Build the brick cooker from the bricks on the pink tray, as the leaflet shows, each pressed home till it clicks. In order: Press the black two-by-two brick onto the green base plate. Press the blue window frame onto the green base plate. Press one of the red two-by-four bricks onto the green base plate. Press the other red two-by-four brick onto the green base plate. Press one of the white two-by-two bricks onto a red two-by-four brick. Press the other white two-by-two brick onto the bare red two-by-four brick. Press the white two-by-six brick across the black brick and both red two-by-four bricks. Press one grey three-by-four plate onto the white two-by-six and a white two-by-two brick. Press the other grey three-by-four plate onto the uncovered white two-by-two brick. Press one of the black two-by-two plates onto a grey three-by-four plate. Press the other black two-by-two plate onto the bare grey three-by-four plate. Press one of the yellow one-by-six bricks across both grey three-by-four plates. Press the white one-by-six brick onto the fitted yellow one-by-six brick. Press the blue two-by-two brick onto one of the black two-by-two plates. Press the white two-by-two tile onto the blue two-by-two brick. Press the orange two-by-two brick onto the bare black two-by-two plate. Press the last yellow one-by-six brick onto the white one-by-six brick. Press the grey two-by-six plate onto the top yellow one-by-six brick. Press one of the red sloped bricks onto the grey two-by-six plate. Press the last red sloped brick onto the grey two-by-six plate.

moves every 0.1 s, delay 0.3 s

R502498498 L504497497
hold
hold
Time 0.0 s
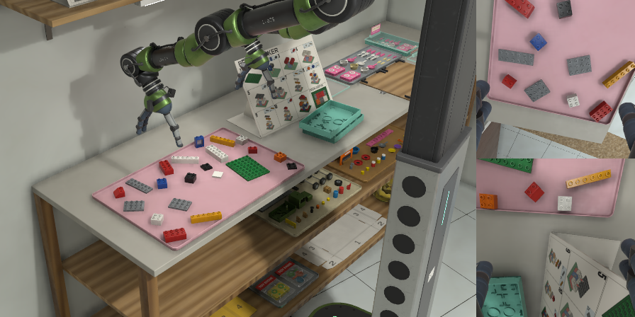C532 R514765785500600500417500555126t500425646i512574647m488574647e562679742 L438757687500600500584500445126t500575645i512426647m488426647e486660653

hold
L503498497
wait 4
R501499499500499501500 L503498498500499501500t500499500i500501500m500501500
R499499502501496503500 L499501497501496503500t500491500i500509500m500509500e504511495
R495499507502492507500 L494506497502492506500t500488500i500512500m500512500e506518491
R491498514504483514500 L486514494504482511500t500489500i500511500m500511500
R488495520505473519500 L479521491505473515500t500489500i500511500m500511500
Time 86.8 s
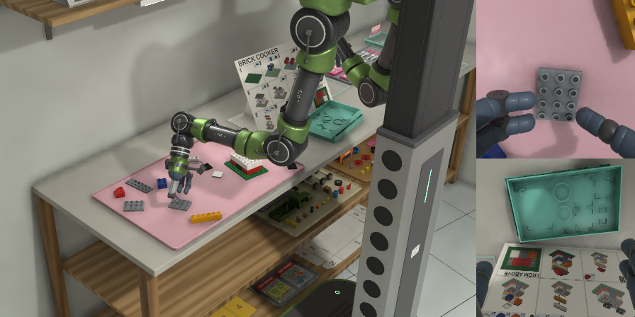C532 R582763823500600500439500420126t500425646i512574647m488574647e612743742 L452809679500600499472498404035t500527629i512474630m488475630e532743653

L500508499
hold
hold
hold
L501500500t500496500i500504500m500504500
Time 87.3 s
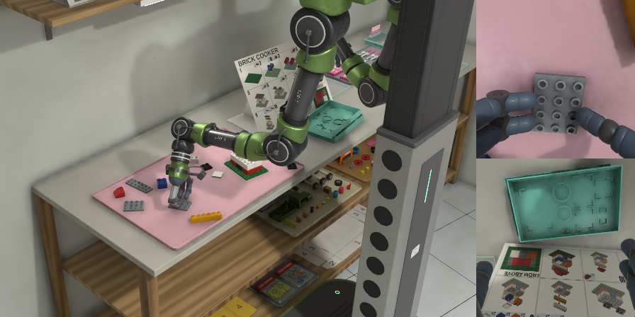C532 R582763823500600500439500420126t500425646i512574647m488574647e612743742 L453814679500600498471498404035t500527629i512474630m488475630e532743654

Li500505500
Lt500496500m500504500
Lt500499500i500501500m500501500
Lt500496498i500502499m500502499
hold
Lt500495498i500503499m500503499
hold
Lt500496499i500503499
Lm500503499
Lt500495498i500504499m500504499
Lt500494498
Li500505498m500505498
L500499499t500493497
L501492499i500506498m500506498
L503484501500502500500t500492497
L512476510500511500500t500492496
L524473520500523500500
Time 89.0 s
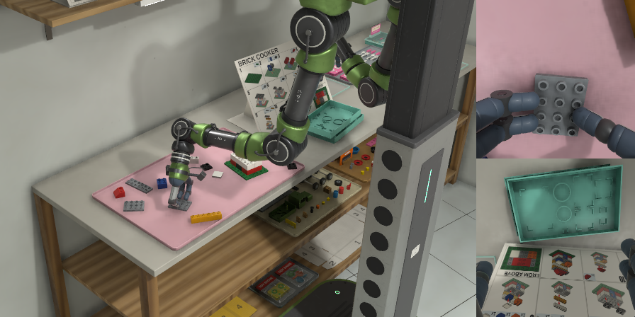C532 R582763823500600500439500420126t500425646i512574647m488574647e612743742 L453814679500600498471498404030t500524629i512477630m488477630e531743654

L535475529500534500500
L540478534500541500500
L542483535500544500500
L542486536500546500500
L542488535501546500500
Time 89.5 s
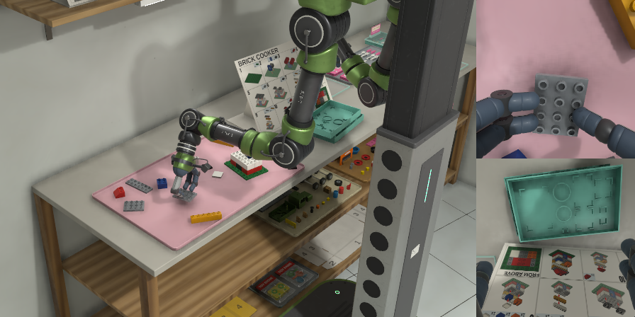C532 R582763823500600500439500420126t500425646i512574647m488574647e612743742 L458806684499600498454498411029t500524629i512477630m488477630e538744651

L541489535501547500500
L541490534501547500500
L541491534501547499500
L540492534500547499500
L540493534501548499500
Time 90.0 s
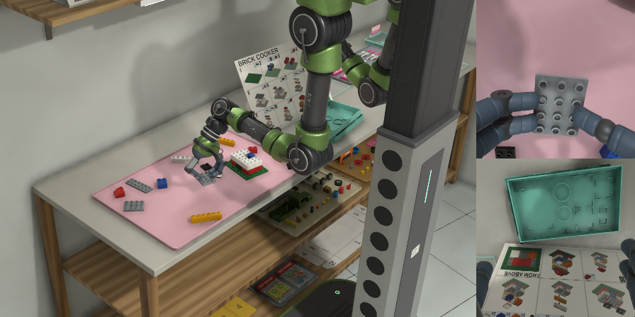C532 R582763823500600500439500420126t500425646i512574647m488574647e612743742 L474801698498600499411498454029t500524629i512477630m488477630e549745643

L540494535501548500500
L541495535501547500500
L542496535501546500500
L542498535501545500500
L540501533501541499500
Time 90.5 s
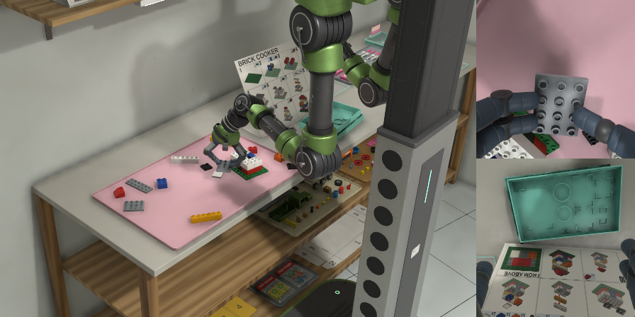C532 R582763823500600500439500420126t500425646i512574647m488574647e612743742 L488798710499600499401499510029t500524629i512477630m488477630e553745636

L535503529501535499500
L526506522501526499500
L518507515501517500500
L510506508501510500500
hold
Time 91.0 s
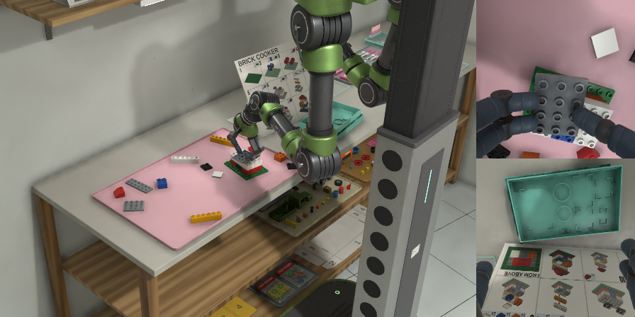C532 R582763823500600500439500420126t500425646i512574647m488574647e612743742 L505797725498600500427499568029t500524629i512477630m488477630e553744634

hold
hold
hold
L500503499499499499500
L500506499498499499500
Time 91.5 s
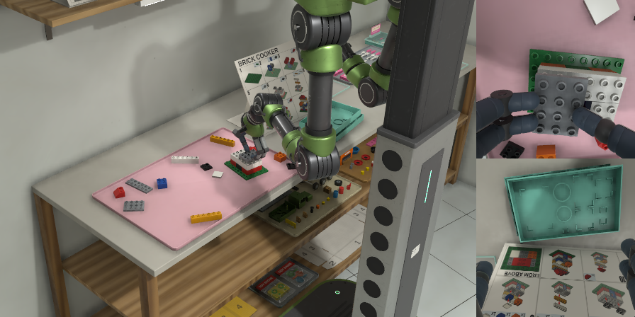C532 R582763823500600500439500420126t500425646i512574647m488574647e612743742 L509799730498600501439498579029t500524629i512477630m488477630e552744634

L500507499t500492497m500507497
L500506499
L500504500
L499503500
hold
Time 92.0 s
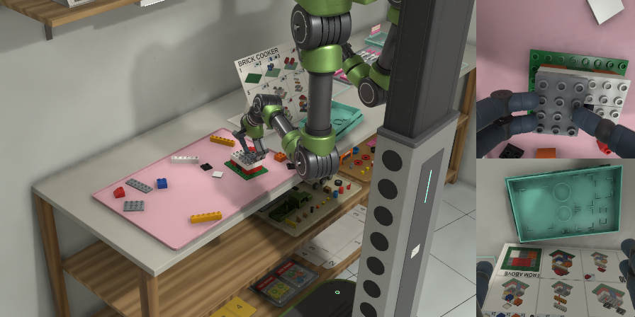C532 R582763823500600500439500420126t500425646i512574647m488574647e612743742 L509801729499600500438500579029t500524629i512477630m488477630e552745635

L499501498
L500501497
L501501497
L502501498
L503501499
L502501499
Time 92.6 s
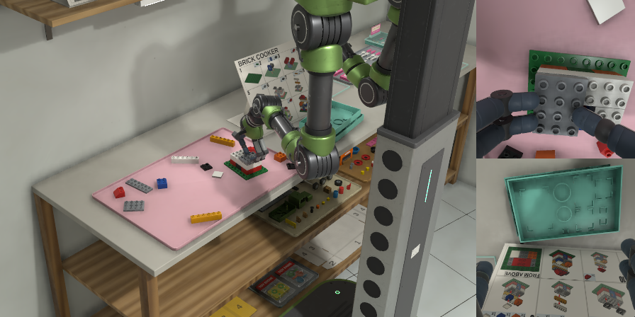C532 R582763823500600500439500420126t500425646i512574647m488574647e612743742 L509802730499600500438500579029t500524629i512477630m488477630e552745635

L501502499
L500505499
L500508498
L500512498
L501516497
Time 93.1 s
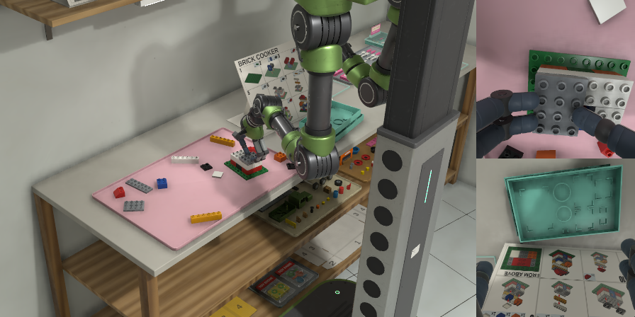C532 R582763823500600500439500420126t500425646i512574647m488574647e612743742 L509802730499600500438500578029t500524629i512477630m488477630e552745635

L501519497
L501522496
L501522496
L502522496
L502522496
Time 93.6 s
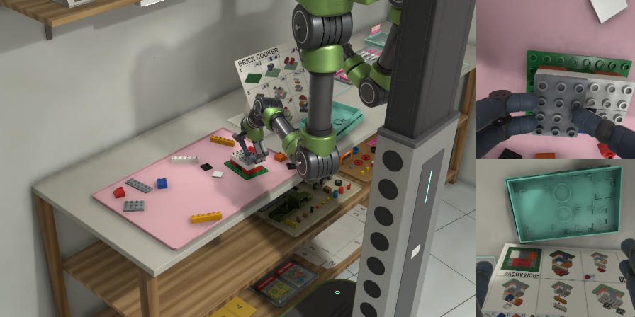C532 R582762823500600500439500420126t500425646i512574647m488574647e612743742 L509803730498600501438498579030t500523627i512476629m488476629e552744635

L501522496
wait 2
L501509497t500495499i500506500m500506500
L501498498t500498500i500502500m500502500
L500496498t500501500i500500501m500499500
L500495499i500499500m500499500
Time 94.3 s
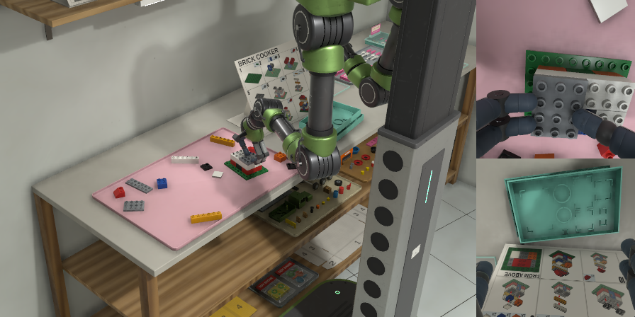C532 R583762823500600500439500420126t500425646i512574647m488574647e612743742 L509804730498600502438497578030t500523626i512476628m488476628e552745635

L500494499
L501492498
L501487498
L497482497500499500500t500501502i500499501m500499501
L482480489500494500500t500502503i500498502m500499502
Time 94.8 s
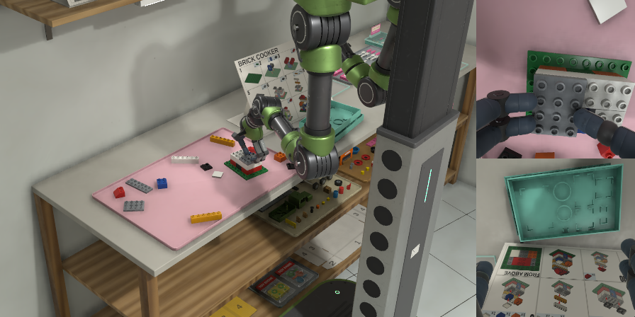C532 R582763823500600500439500420126t500425646i512574647m488574647e612743743 L509803730499600500438500578032t500524626i512476628m488475628e552745635

L464482479500487500500t500507503i500494502m500494502
L448488469500480500500t500510504i500491504m500491504
L439494463500477500500
L434498461500475500500
L433501460500475501500t500502501m500498501
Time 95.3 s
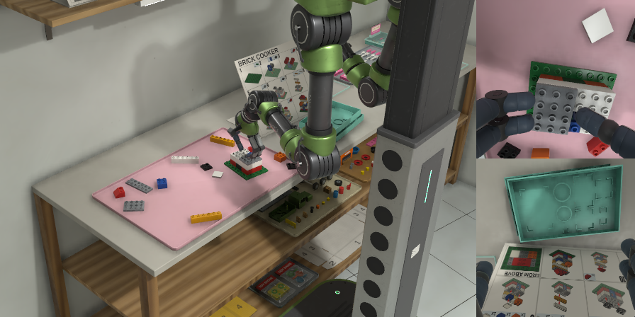C532 R582763823500600500439500420126t500425646i512574647m488574647e612743742 L503796726500600500432500574039t500528629i512472630m488473630e552745635

L432503460500475501500
L432505460500476501500
L431506460500477501500
L431507459500478501500
L431508459499478501500
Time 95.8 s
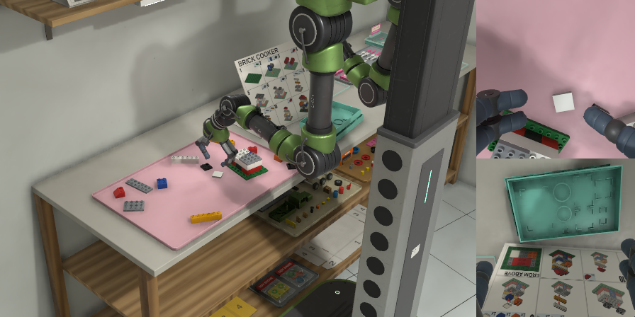C532 R582762823500600500439500420126t500425646i512574647m488574647e612743742 L478796711500600500412500548052t500535632i512466633m488466633e553745639

L431509459499479501500
L431509459499480501500
L431510459500481501500
L431512459500482501500
L433513460500484501500
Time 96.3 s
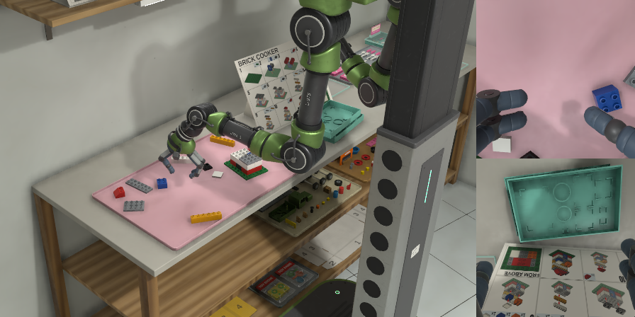C532 R582762823500600500439500420126t500425646i512574647m488574647e612743742 L451799696500600500402500520052t500535632i512466633m488466633e544745647

L439514464500486501500
L448514469500489501500
L462514477500492501500
L476512485499495501500
L488508492499497501500
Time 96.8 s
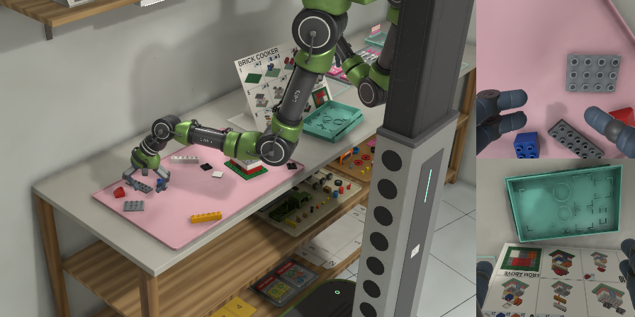C532 R582762823500600500439500420126t500425646i512574647m488574647e612743742 L425804681500600500400500498052t500535632i512466633m488466633e526742652

hold
hold
L500500499
hold
hold
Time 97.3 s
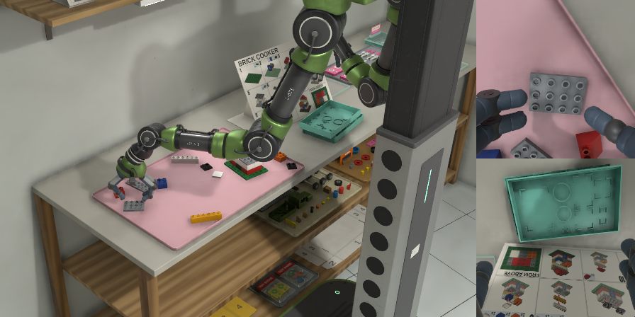C532 R582762823500600500439500420126t500425646i512574647m488574647e612743742 L417808676499600500400499492052t500535632i512466633m488466633e517739653

L501505499
L501509499501500501500
L501512498
L501512499
L501510499
L501507499
L501504499
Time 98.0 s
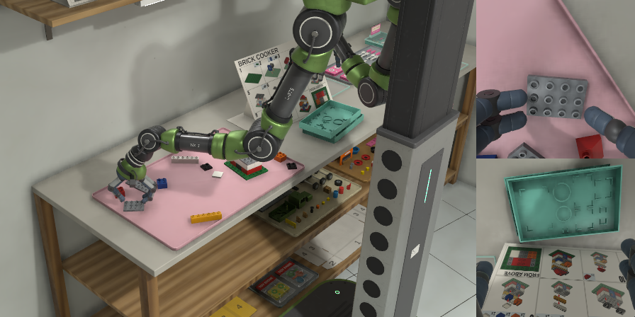C532 R582763823500600500439500420126t500425646i512574647m488574647e612743742 L416810676499600500400499492052t500535632i512466633m488466633e517739653

L501503499t500495498i500504498m500504498
L501502500i500505498m500505498
L501502500t500495498m500505498
Lt500500499i500500501m500500501
Lt500498500i500501500m500501500
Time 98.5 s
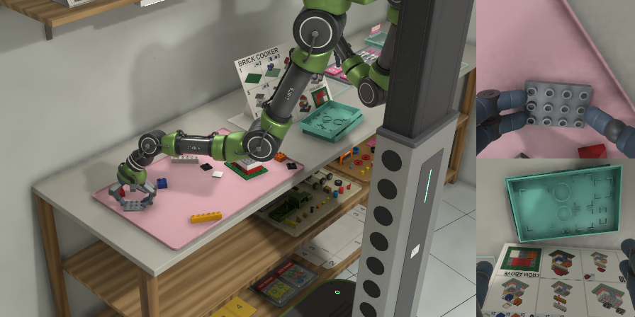C532 R582762823500600500439500420126t500425646i512574647m488574647e612743742 L417813675498600500400498492051t500535632i512467633m488467633e516739653

hold
Lt500497498i500503498m500503498
Lt500497498
hold
Lt500497499i500503499m500503499
Lt500496499i500504499m500504499
hold
Lt500495499i500505499m500505499
L501499499
L501492500t500493498i500506498m500506498
L505483502
L520475514500496500500t500492497i500507498m500507498
L538472528500493500500
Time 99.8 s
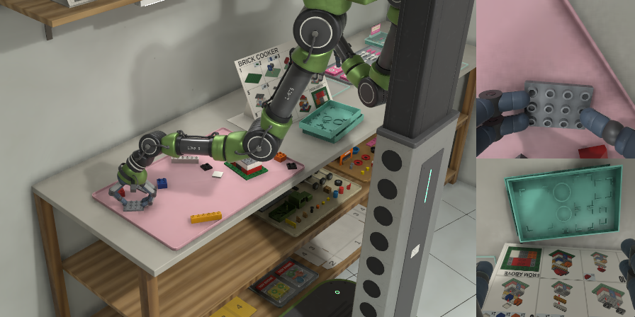C532 R582763823500600500439500420126t500425646i512574647m488574647e612743742 L417814675498600500400498492045t500531629i512469631m488469631e516739653

L554474541500489500500
L564478548500486499500
L568482552500484499500
L570485553500483499500
L570487553500483500500
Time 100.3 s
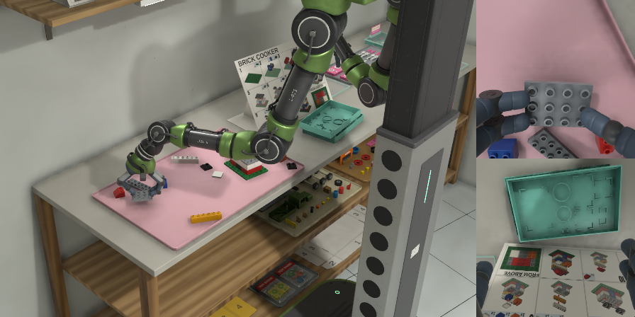C532 R582762823500600500439500420126t500425646i512574647m488574647e612743742 L425806682498600500401498486044t500531629i512469631m488470631e524741653

L570488553500483500500
L570490553500483500500
L571491554500483499500
L571492554500484499500
L571493554500486499500
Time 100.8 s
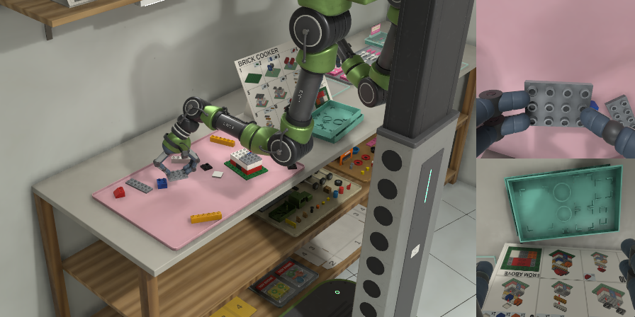C532 R582763823500600500439500420126t500425646i512574647m488574647e612743742 L452800703498600500406498465044t500531629i512469631m488470631e536744654

L571495554500488500500
L570497553500490499500
L565500549500492499500
L556503542500494499500
L542506531
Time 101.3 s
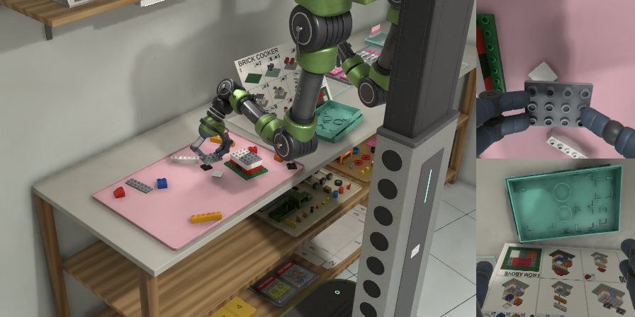C532 R582763823500600500439500420126t500425646i512574647m488574647e612743742 L476797722498600499415498448044t500531629i512469631m488470631e539743660

L528507521501498499500
L516506511
hold
hold
hold
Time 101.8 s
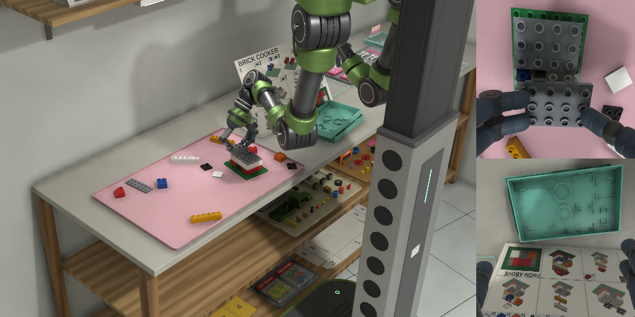C532 R582763823500600500439500420126t500425646i512574647m488574647e612743742 L499798740497600499420497440044t500531629i512469631m488470631e540741669

hold
L501503497499501500500
L502506496499503500500
L503507496
L503506496
L502504498
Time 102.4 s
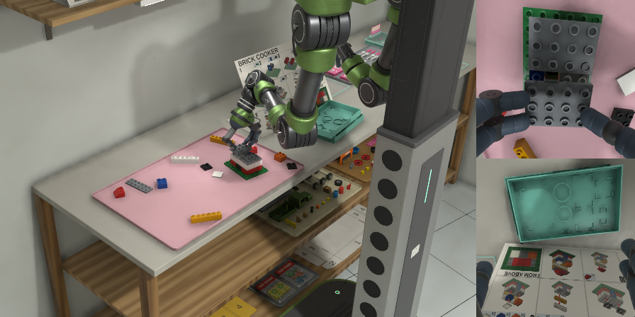C532 R582763823500600500439500420126t500425646i512574647m488574647e612743742 L501799741498600499420498440044t500531629i512469631m488470631e541741670

L501502498
L500501498
L500501497
L501501496
L502501496
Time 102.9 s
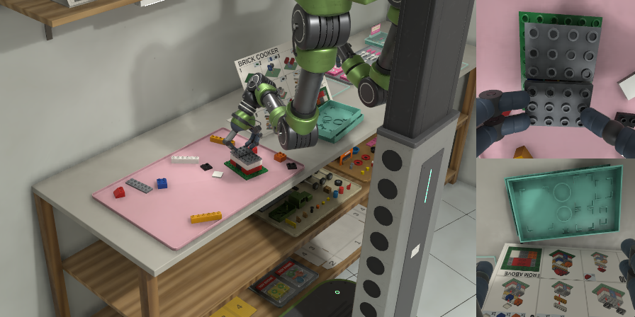C532 R582763823500600500439500420126t500425646i512574647m488574647e612743742 L501801741498600499419498442044t500531629i512469631m488470631e541741669

L503501498
L502500500
L501501500
hold
L499504499
L499508498
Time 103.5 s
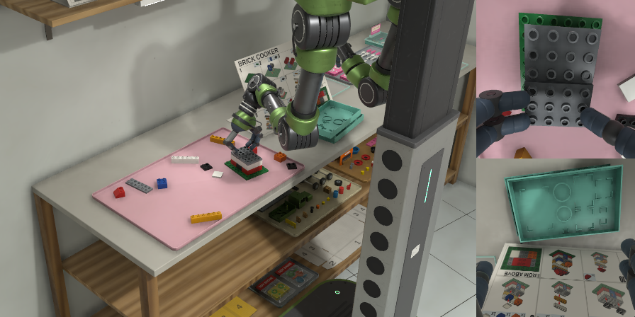C532 R582763823500600500439500420126t500425646i512574647m488574647e612743742 L502802740498600499419498442044t500531629i512469631m488470631e541742668

L500512498
L500515497
L500518497
L500521497
L500521497
L500522496
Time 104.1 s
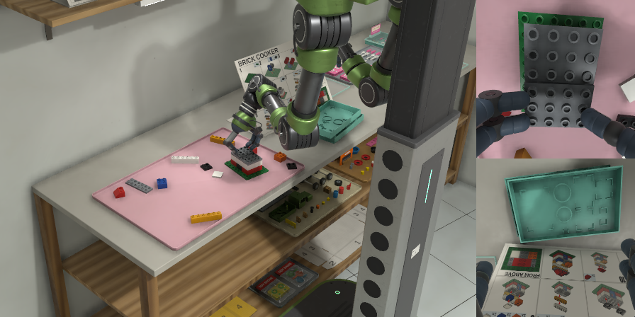C532 R582762823500600500439500420126t500425646i512574647m488574647e612743742 L502803740498600499419498442045t500531628i512469630m488470630e541741668

L500522496
hold
hold
hold
L500508497t500495500i500504500m500504500
L499496498t500500501i500501500m500501500
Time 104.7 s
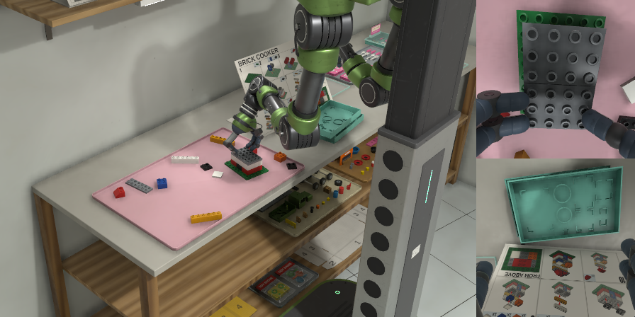C532 R583762823500600500439500420126t500425646i512574647m488574647e612743742 L502803740497600499419497442045t500532626i512469628m488470628e541741669

L499494498t500501502i500499502m500499502
Li500499502
L500493498500500500500
L501491498
L501486498503500502500t500501502i500500501m500499501
L500482499506497503500t500501503i500499502m500498502
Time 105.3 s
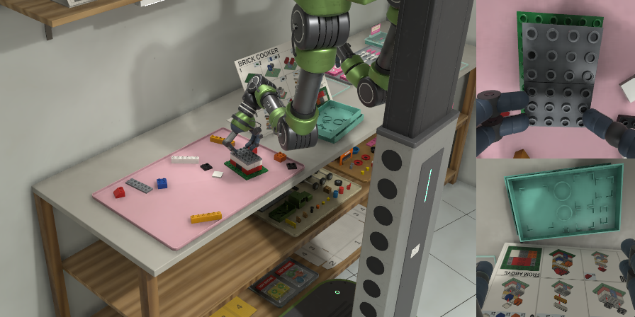C532 R582763824500600500439500420126t500425646i512574647m488574647e612743743 L501803740498600498419498442047t500533627i512468630m488469630e541742668

L495481497512486504500t500501503
L491484496517473505500t500495500i500504499m500504499
L486489494523462505500t500488500i500512499m500512499
L483495493526456504500t500489499
L481500492528453502500t500492500
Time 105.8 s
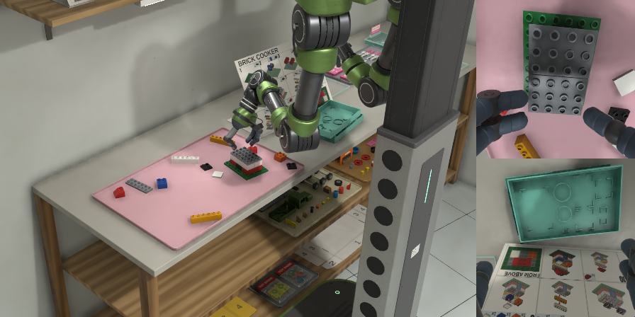C532 R582763823500600500439500420126t500425646i512574647m488574647e612743742 L501797740495600505423499436050t500534630i512467632m488467632e542742666

L480502492527452499500t500497499i500502499m500502499
L480504493526451494500t500497500i500503500m500503500
L480505494524450490500t500497499i500502499m500502499
L480506495521449486500t500495497i500505498m500505498
L481506495518449483500t500499500i500501500m500501500
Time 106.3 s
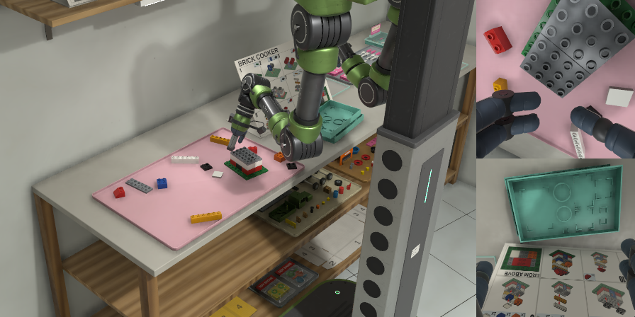C532 R582762823500600500439500420126t500425646i512574647m488574647e612743742 L494795738480593532471526408027t500522629i512478631m488478631e543744658

L481506495516450481500t500497499i500503500m500503500
L481507495514450479500t500501501i500500501m500500501
L481507495511450478500t500497499i500502499m500502499
L481507496508450476500t500501501i500500501m500500501
L481507496504450475500
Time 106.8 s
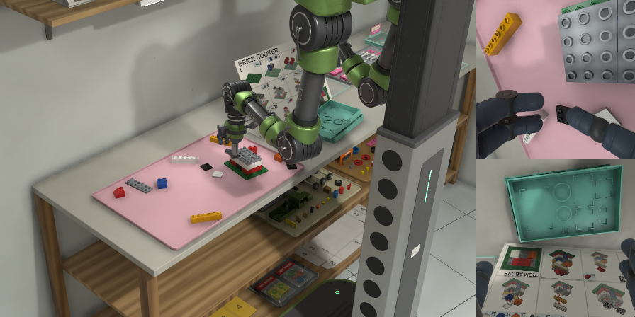C532 R582763823500600500439500420126t500425646i512574647m488574647e612743742 L486798737472587540540548422019t500518628i512482630m488482630e541744655

L481508496501450474500
L481508497497450475500
L481509497494450475500
L482510497492450476500
L482512497490451478500
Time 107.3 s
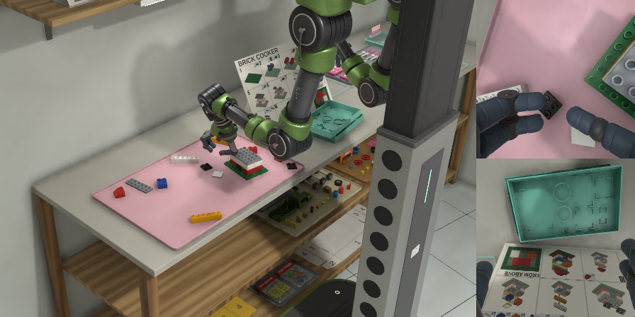C532 R582763823500600500439500420126t500425646i512574647m488574647e612743742 L479801736477593530591531472020t500519629i512482631m488482631e535743659

L484512497489455481500
L487512498490461485500
L491511498492470489500
L495508498494479493500
L498505499
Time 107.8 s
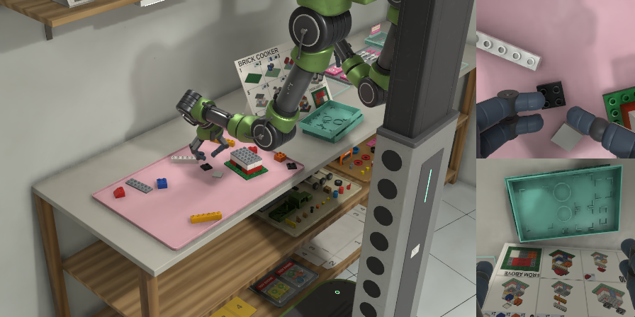C532 R582763823500600500439500420126t500425646i512574647m488574647e612743742 L472806734494599508594503533020t500519629i512482631m488482631e524739666

hold
hold
hold
L501500499500500500500
hold
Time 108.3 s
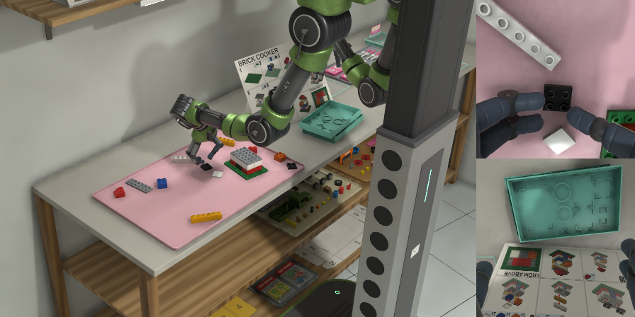C532 R582763823500600500439500420126t500425646i512574647m488574647e612743742 L470809734501600501584498554020t500519629i512482631m488482631e519737669

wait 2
L501504498
L501508498500499500500
L501512498
L501513498
L501511499
L500508499
